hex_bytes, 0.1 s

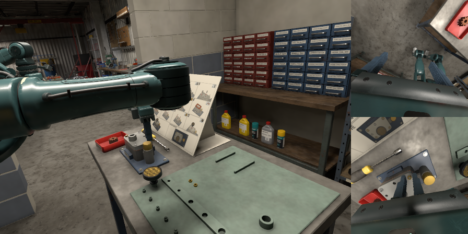R -128 295 672, 0 100 0, 30 0 -95, 17. L -586 162 815, 0 100 0, 82 0 -58, 110. Base. Camera 376, -3 33 94, 99 10 0

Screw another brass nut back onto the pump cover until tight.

7FC8067F97F9801526D87800800800800800800000800800800
